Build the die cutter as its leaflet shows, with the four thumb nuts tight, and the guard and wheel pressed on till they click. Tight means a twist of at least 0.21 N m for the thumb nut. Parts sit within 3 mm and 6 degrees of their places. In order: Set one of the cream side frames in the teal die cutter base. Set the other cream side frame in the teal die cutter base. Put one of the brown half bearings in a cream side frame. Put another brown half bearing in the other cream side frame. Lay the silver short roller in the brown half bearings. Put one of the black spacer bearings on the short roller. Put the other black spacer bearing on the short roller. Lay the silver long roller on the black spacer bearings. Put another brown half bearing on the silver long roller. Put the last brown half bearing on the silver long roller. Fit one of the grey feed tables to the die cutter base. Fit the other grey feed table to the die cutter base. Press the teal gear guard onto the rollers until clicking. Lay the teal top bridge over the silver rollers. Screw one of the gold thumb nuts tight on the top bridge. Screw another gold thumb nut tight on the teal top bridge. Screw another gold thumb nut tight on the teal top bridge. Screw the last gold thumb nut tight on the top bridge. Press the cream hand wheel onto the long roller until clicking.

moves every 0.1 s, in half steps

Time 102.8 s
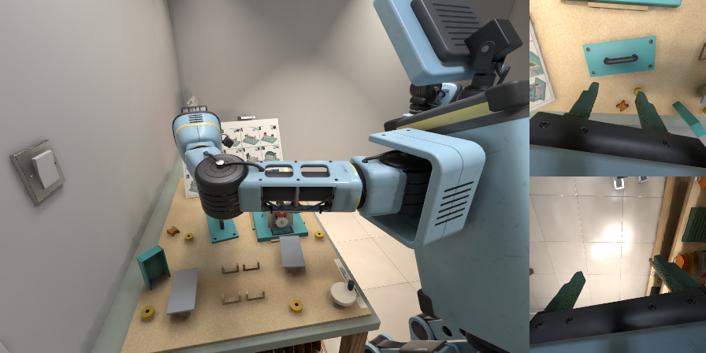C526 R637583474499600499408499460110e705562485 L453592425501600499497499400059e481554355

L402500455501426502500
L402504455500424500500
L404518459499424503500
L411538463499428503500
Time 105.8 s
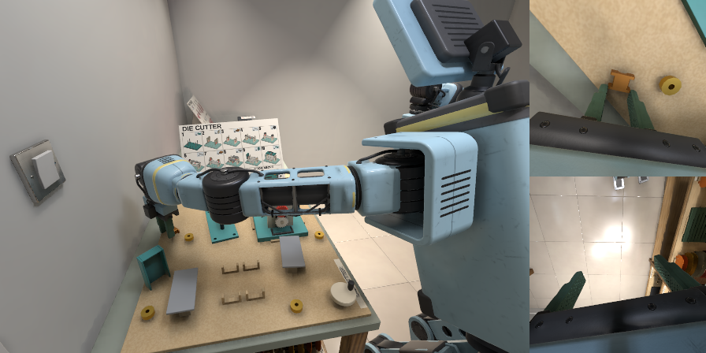C526 R637583474499600499408499460110e705562485 L421625411500600501578501437033e481563363

L499448503501506504500
L513424500498520507500
L528414496495536510500
L552414492490552509500
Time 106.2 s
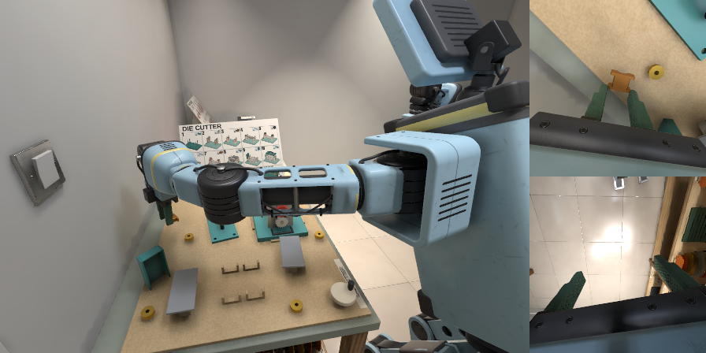C526 R637583474499600499408499460110e705562485 L423610411494600500567504426033e481558355

L572418490486564509500
L583424491483568507500
L587434496481568506500
L588440506483570505500
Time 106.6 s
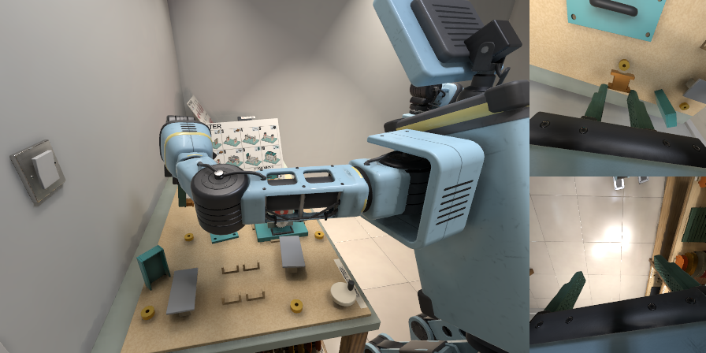C526 R637583474499600499408499460110e705562485 L441593409485599493523497403033e482555344

L588442515487570504500
L591446524489572504500e499488498
L594452532492572502500e498486507
L596458540494572500500e498490513
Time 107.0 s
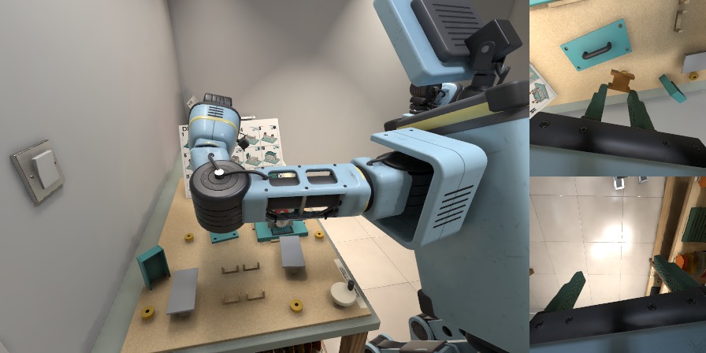C526 R637583474499600499408499460110e705562485 L460581414477597496469489405033e482552342

L599464543495572497500e496492522
L601472542497572497500e496490526
L607480540498572494500e498492528
L611494533496570489500e496494528
